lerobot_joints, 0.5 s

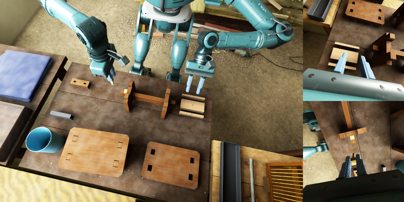R joints 92 33 -82 89 -88 97 -33, 502 -134 887, 1 4 -100, 100 -1 1, 15. L joints 60 58 -72 134 -145 83 74, 447 204 810, 64 1 -77, 0 -100 -1, 35. Torso joints 262. Base. Camera 792 72 1397, -40 -6 -92, -20 98 3
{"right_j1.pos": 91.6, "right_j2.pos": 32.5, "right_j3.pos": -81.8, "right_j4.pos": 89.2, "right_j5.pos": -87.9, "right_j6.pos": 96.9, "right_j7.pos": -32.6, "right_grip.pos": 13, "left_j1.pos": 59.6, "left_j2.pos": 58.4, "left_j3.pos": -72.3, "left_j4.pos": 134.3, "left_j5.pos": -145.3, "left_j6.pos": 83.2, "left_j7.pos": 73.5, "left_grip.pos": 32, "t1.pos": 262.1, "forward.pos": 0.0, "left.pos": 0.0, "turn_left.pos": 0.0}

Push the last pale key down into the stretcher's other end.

{"right_j1.pos": 92.9, "right_j2.pos": 14.1, "right_j3.pos": -82.0, "right_j4.pos": 76.8, "right_j5.pos": -88.0, "right_j6.pos": 96.7, "right_j7.pos": -27.3, "right_grip.pos": 0, "left_j1.pos": 59.6, "left_j2.pos": 58.5, "left_j3.pos": -72.3, "left_j4.pos": 134.3, "left_j5.pos": -145.3, "left_j6.pos": 83.1, "left_j7.pos": 73.5, "left_grip.pos": 32, "t1.pos": 262.1, "forward.pos": 0.0, "left.pos": 0.0, "turn_left.pos": 0.0}
